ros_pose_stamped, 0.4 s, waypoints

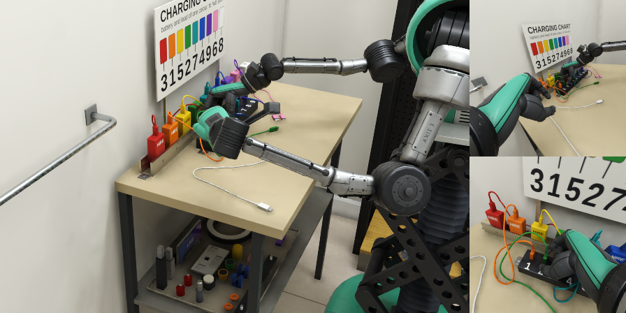R 602 62 56, 9 47 -88, 99 -1 10, 14, tips 15 26 125, 15 67 126, 6 43 76, -10 40 67, -21 39 61. L 455 304 163, 7 -62 -78, -79 45 -42, 8, tips 15 -31 125, 15 -64 125, 6 -44 74, -10 -40 66, -21 -39 60. Base. Camera 13 1311 744, 33 -80 -50, -91 -40 4
right_pose: {position: {x: 0.6020, y: 0.0616, z: 0.0558}, orientation: {x: -0.678, y: -0.692, z: -0.208, w: 0.135}}
right_gripper: {position: 0.0141}
right_thumb: {thumb_x: 0.0149, thumb_y: 0.0263, thumb_z: 0.1250}
right_index: {index_x: 0.0149, index_y: 0.0674, index_z: 0.1256}
right_middle: {middle_x: 0.0057, middle_y: 0.0434, middle_z: 0.0757}
right_ring: {ring_x: -0.0097, ring_y: 0.0403, ring_z: 0.0673}
right_little: {little_x: -0.0212, little_y: 0.0388, little_z: 0.0609}
left_pose: {position: {x: 0.4552, y: 0.3040, z: 0.1632}, orientation: {x: 0.426, y: -0.842, z: 0.309, w: 0.116}}
left_gripper: {position: 0.0078}
left_thumb: {thumb_x: 0.0147, thumb_y: -0.0308, thumb_z: 0.1248}
left_index: {index_x: 0.0152, index_y: -0.0636, index_z: 0.1253}
left_middle: {middle_x: 0.0064, middle_y: -0.0436, middle_z: 0.0743}
left_ring: {ring_x: -0.0097, ring_y: -0.0399, ring_z: 0.0662}
left_little: {little_x: -0.0211, little_y: -0.0391, little_z: 0.0598}
base: {forward: 0.0000, left: 0.0000, turn_left: 0.000}

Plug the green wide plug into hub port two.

right_pose: {position: {x: 0.6021, y: 0.0598, z: 0.0553}, orientation: {x: -0.677, y: -0.692, z: -0.207, w: 0.138}}
right_gripper: {position: 0.0129}
right_thumb: {thumb_x: 0.0150, thumb_y: 0.0268, thumb_z: 0.1250}
right_index: {index_x: 0.0150, index_y: 0.0670, index_z: 0.1258}
right_middle: {middle_x: 0.0068, middle_y: 0.0435, middle_z: 0.0755}
right_ring: {ring_x: -0.0104, ring_y: 0.0391, ring_z: 0.0692}
right_little: {little_x: -0.0211, little_y: 0.0387, little_z: 0.0605}
left_pose: {position: {x: 0.4559, y: 0.3039, z: 0.1625}, orientation: {x: 0.426, y: -0.842, z: 0.308, w: 0.116}}
left_thumb: {thumb_x: 0.0151, thumb_y: -0.0315, thumb_z: 0.1248}
left_index: {index_x: 0.0149, index_y: -0.0629, index_z: 0.1256}
left_middle: {middle_x: 0.0063, middle_y: -0.0437, middle_z: 0.0744}
left_ring: {ring_x: -0.0098, ring_y: -0.0401, ring_z: 0.0655}
left_little: {little_x: -0.0209, little_y: -0.0392, little_z: 0.0599}
base: {forward: 0.0001, left: -0.0001, turn_left: 0.000}
